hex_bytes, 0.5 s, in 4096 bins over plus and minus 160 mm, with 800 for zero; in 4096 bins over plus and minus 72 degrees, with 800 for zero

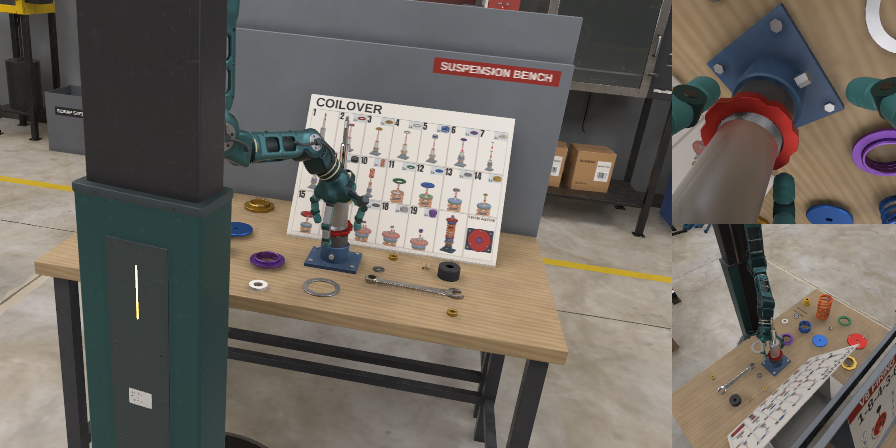R 47 587 1432, 6 97 22, -96 12 -24, 96, tips 0 -57 152, 48 28 152, -49 29 153. Base. Camera 692, 3 37 93, 100 -9 0

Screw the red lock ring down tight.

93E8A07807F58028105A3800800800800800800800800800800800800
